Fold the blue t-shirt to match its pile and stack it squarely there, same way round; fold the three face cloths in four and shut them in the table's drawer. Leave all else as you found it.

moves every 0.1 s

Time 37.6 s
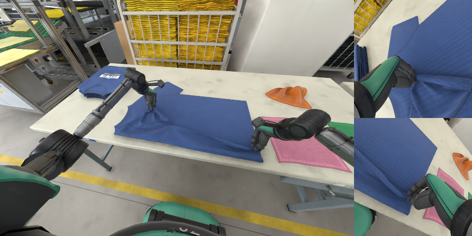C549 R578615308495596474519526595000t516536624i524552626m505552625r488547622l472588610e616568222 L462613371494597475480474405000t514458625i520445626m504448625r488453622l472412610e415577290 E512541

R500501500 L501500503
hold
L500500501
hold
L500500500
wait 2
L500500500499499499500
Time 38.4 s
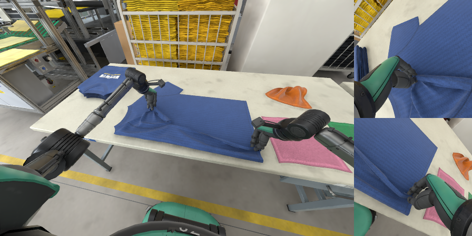C549 R578615308495597474519526595000t516536624i524552626m505552625r488547622l472588610e616568222 L463614372494597475480474405000t514458625i520445626m504448625r488453622l472412610e416577290 E512541

hold
L500499500500500500500
hold
R500499501t502525489i496488494m499495497r499504500 Lt504474487i500515493m500504497r499496500
R501499502501500499500t500506497i497503499m499508500r498514501l501493501 L500500501501500500500t502496496i500499498m500491500r498487502l501507501
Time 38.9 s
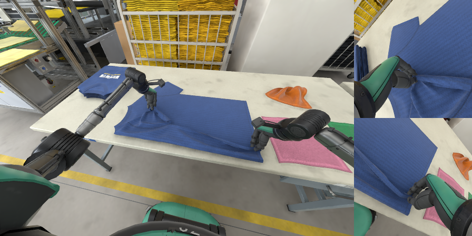C549 R578615308495597474519526595001t516536624i524552626m505552625r488548622l472588610e616568222 L463613372495597475481474405000t515458625i521445626m504448625r488453622l472412610e416577291 E512541

R501500502502500499500t499487500i498519500m499520500r499523501l500492500 L500500502502500499500t500518500i500486500m500480501r499474501l500508500
R500500502502500499500t499481501i499520500r500523500l500492500 L500500502502500499500t500524500i499483499m500483500r500479500l500508500
R500499502502500500500t499478501i499518499m500514499r501512500 L501499502502500499500t500527501i499481500m500486500r501486499
R500499502502500500500t500489501i499509500m500508500r501508499l500499499 L501499502502500500500t500513500i500490500m500493500r501492499l500501499
R501500501502501500500t500497500m500504500 L501500502502500500500t500504500i500496500
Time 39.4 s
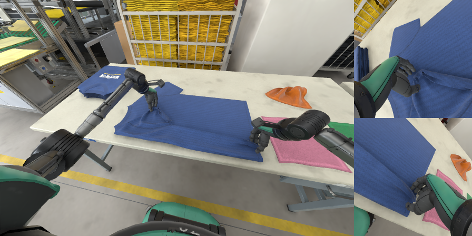C549 R578615309496597478519523595041t515517624i521574625m504573625r487573622l472578610e616568222 L463613373496597478480477405042t515483624i521424625m504426625r487427622l472422610e415578290 E512541

R501500502503501499500 L500500502502500500500t500499500
L500499502502500499500i500501500
R500499502502500500500 L500499502502500499500
R500500502502500500500 L500500502502500499500
R500500502502500499500 L500500502502500500500
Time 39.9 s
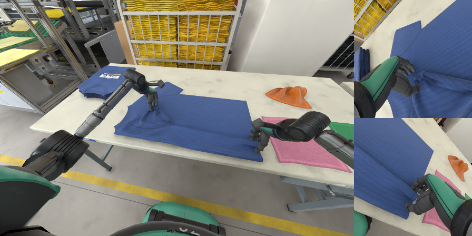C549 R579615311496598481520519596042t515518624i521576626m504575625r488576622l472578610e616568221 L463614374497598481480481404042t515482624i521425625m504425625r488424622l472422610e415578289 E512541

R500500501
R500499501501500500500
hold
hold
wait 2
R500498500501500500500m500501500r500501500 L501500501502500499500t500501500i500499500m500499500r500499500l501499499
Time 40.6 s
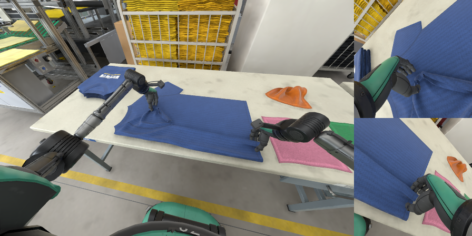C549 R579615311497598483521517596042t515518624i521576626m504575625r488576622l472578610e616568221 L463614374497598482480482404042t515482624i521425625m504425625r488424622l472422610e415578289 E512541

R500496500502500500500t500499500i500501500l501501500 L501501503505500499500
R501494502504500500500m500501500 L502502505508500499500m500499500l500499500
R502491504505500499500 L503502508509500499500
R503488509506500499500 L504502514509500499500
R503485514506500499500 L505502519507500499500
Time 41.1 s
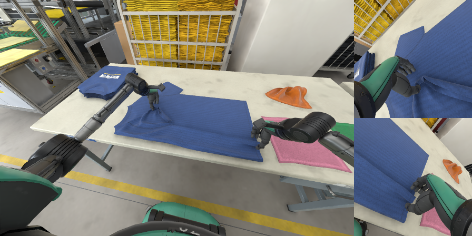C549 R580612313498599490521510597044t515517624i521576626m504576625r488577622l473579610e617566220 L465615379499600494480494402044t515483624i521424626m504424625r488423622l472421609e414580287 E512541

R503485518505500499500 L506501522505500499500
R504486520504500499500 L506500522503500499500
R505490521503500499500 L505500521503500499500
R505493522503500500500 L505499520
R505495523503500500500 L504497520502500500500
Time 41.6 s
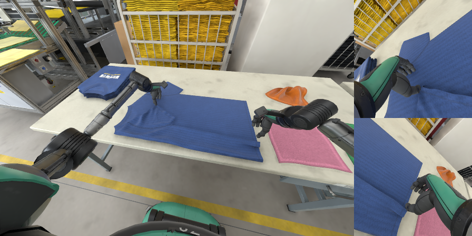C549 R582606324499600497521503598044t515517624i521576626m504576625r488577622l473579610e615569226 L467615390500600500480500402044t515483624i521424626m504424625r488423622l472421609e421578292 E512541

R505496524503500499500 L504495520502500500500
R505496524503500499500 L504494519
R505496524 L504492518502500500500
R505497523502500500500 L504489518
R505498523502500500500 L503488517
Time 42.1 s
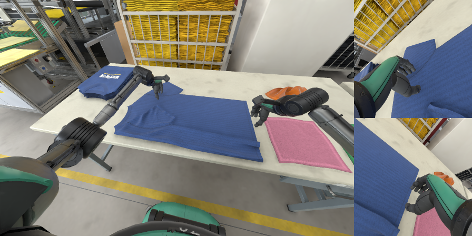C549 R585604336500600500521500598044t515517624i521576626m504576625r488577622l473579610e611572234 L470612400500600502480503402044t515483624i521424626m504424625r488423622l472421609e428573298 E512541

R505498524502500499500 L503487516501500499500
R505498524502500499500 L502487515
R505498521502500500500 L502487513
R504499518 L502488510
R503499514 L501490507
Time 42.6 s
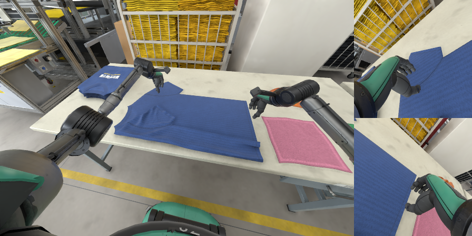C549 R588603348500600503521497598044t515517624i521576626m504576625r488577622l473579610e607573243 L471605407501600503480503402044t515483624i521424626m504424625r488423622l472421609e434567303 E512541

R502499510 L501492505
hold
hold
R500500500
hold
hold
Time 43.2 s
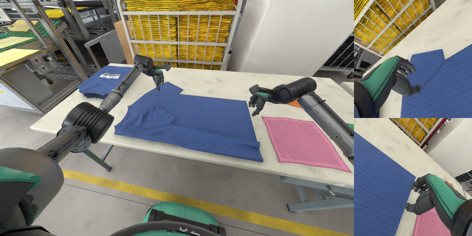C549 R588603351500600503521497598044t515517624i521576626m504576625r488577622l473579610e606573245 L471603408501600503480504402044t515483624i521424625m504424625r488423622l472421609e435565304 E512541

B504500500
B510500500
B518500500
B524500500
B530500501
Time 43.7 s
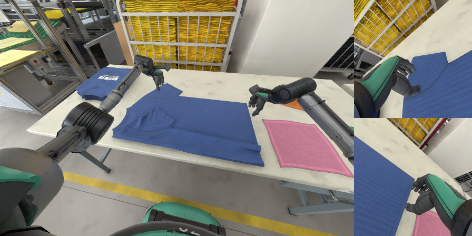C549 R588603351500600504521496598044t515517624i521576626m504576625r488577622l473579610e606573245 L471603408501600504480504402044t515483624i521424626m504424625r488423622l472421609e435565305 E512541

B533500501
B536500500
B536500500
B535500500
B533500501
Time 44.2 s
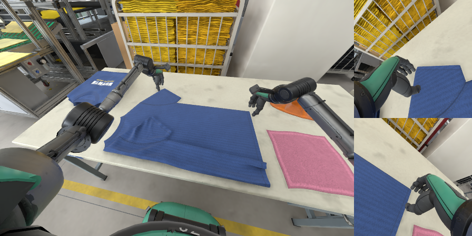C549 R588604350500600503521497598044t515517624i521576626m504576625r488577622l473579610e606573245 L471604408501600503480503402044t515483624i521424626m504424625r488423622l472421609e435565304 E512541

B529501500
B524501501
B517500500
B510500500
hold
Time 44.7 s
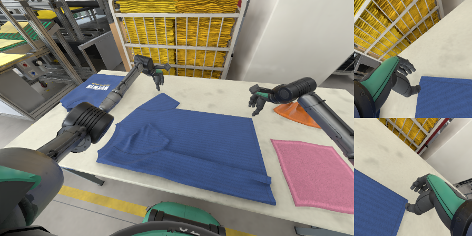C549 R588604350500600503521497598044t515517624i521576626m504576625r488577622l473579610e606573244 L471604408501600503480503402044t515483624i521424626m504424625r488423622l472421609e435565304 E512541

hold
hold
hold
hold
hold
